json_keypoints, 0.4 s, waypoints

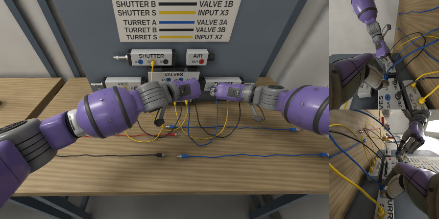R 680 -220 121, 83 13 -54, -2 98 20, 2, tips 12 34 125, 16 57 127, 6 45 63, -10 43 56. L 620 -90 177, 83 -11 -55, -1 98 -20, 2, tips 15 -35 125, 16 -58 126, 7 -45 64, -10 -42 57. Base. Head 0 45. Camera 164 0 527, 71 0 -70, 0 -100 0
{"right": {"points": [580.8, -235.2, 186.4, 680.5, -230.4, 118.9, 680.0, -208.8, 123.3], "thumb": [12.3, 33.8, 124.8], "index": [16.2, 56.8, 126.5], "middle": [6.5, 44.9, 62.7], "ring": [-10.2, 43.1, 55.6]}, "left": {"points": [520.8, -77.5, 242.0, 620.4, -79.5, 174.3, 620.6, -100.7, 178.7], "thumb": [14.8, -34.9, 124.6], "index": [15.8, -58.3, 126.5], "middle": [6.7, -44.7, 64.4], "ring": [-9.9, -42.4, 57.4]}, "base": [0.0, 0.0, 0.000], "head": [0.000, 0.780]}

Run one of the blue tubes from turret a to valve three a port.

{"right": {"points": [579.4, -234.9, 186.5, 679.0, -228.9, 119.1, 678.5, -209.3, 123.1], "thumb": [14.7, 44.3, 121.6], "index": [17.7, 47.1, 123.6], "middle": [6.5, 44.9, 64.7], "ring": [-10.2, 42.1, 57.6]}, "left": {"points": [520.8, -77.4, 242.0, 620.5, -80.3, 174.5, 620.7, -99.9, 178.5], "thumb": [15.6, -43.0, 122.4], "index": [17.0, -49.7, 124.0], "middle": [6.6, -44.7, 63.7], "ring": [-9.9, -42.3, 57.5]}}
